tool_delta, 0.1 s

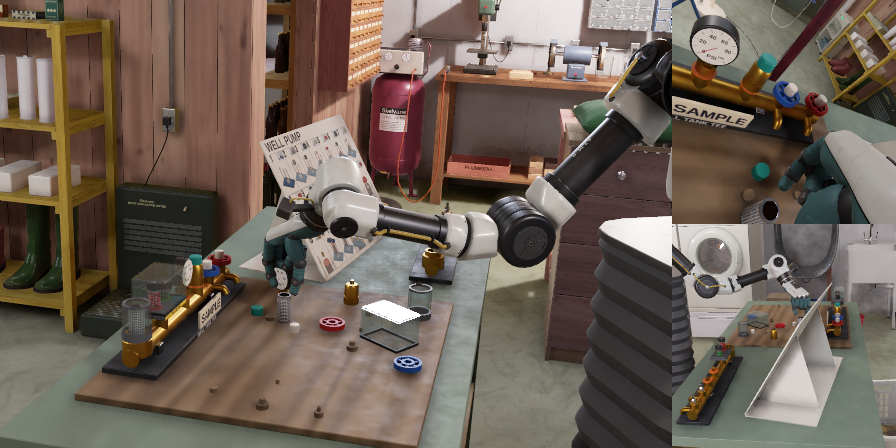R -67 520 1402, 0 100 0, -73 0 68, 19, tips 15 23 125, 16 71 125, 7 44 74, -10 40 66, -22 39 60. Base. Camera 1482, 1 28 96, 100 -4 0

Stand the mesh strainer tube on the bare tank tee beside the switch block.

R500500507500500500501t500500500i500500500m500500500r500500500l501500499 B500500500
